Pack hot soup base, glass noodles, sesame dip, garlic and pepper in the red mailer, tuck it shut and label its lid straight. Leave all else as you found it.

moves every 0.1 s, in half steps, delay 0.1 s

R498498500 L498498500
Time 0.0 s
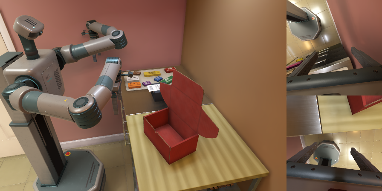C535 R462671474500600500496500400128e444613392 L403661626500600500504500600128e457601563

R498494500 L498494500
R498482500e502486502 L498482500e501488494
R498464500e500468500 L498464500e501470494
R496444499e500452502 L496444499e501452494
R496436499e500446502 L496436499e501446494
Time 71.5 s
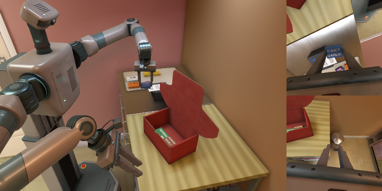C535 R496650354561579502504500400030e392604295 L502664518502598518401500510063e479588591

L479496353498538500500
L495496354500538502500
L513496354500540502500
L529498357498540502500
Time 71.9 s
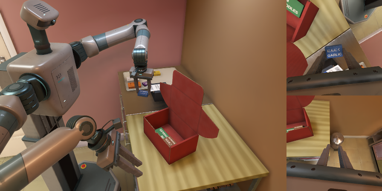C535 R496650354561579502504500400030e392604295 L499663494506598517405500531063e493585570

L546498361498540500500e549502372
L560500365498540500500e540504375
L569502371498540498500e532504377
L575502373498540498500e525508382
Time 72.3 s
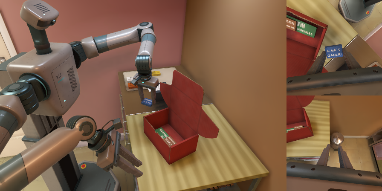C535 R496650354561579502504500400030e392604295 L507663471508598516414499552063e502585548

L579502374498538498500e519510382
L581500376498538498500
L581500376498538498500
L579500376498540498500
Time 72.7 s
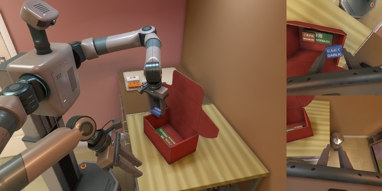C535 R496650354561579502504500400030e392604295 L519664450511598513427499569063e506586528

L579502376498540498500
L576500380498538498500
L567500399498532498500
L552500421498524498500
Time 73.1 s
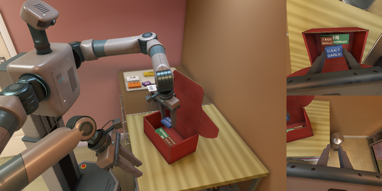C535 R496650354561579502504500400030e392604295 L532665430514599510444499583063e506589509

L533498454498516498500
L517498480
hold
hold
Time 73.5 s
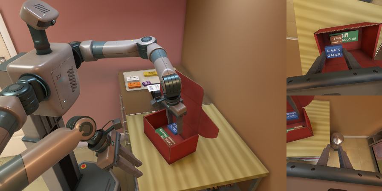C535 R496650354561579502504500400030e392604295 L537665421515599509452500588063e504591498

hold
hold
hold
hold
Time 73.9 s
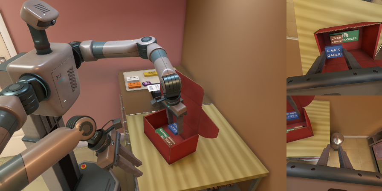C535 R496650354561579502504500400030e392604295 L538665421515598508452500588063e504591498

L497496506
L497496508
hold
hold
hold
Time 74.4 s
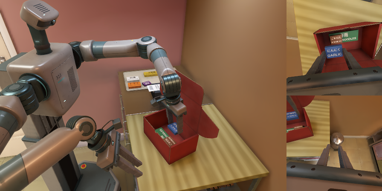C535 R496650354561579502504500400030e392604295 L537665422515598508452500588063e505591498

hold
L509514509
L522534515
L539560526
L548580531
